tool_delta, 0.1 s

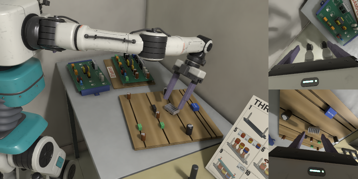R 183 578 818, -38 88 -28, 60 0 -80, 74. L -433 466 1078, 0 100 0, 97 0 -23, 128. Base. Camera 643, 2 54 84, 100 -3 0

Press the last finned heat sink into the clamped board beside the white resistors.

R506500511500500499500
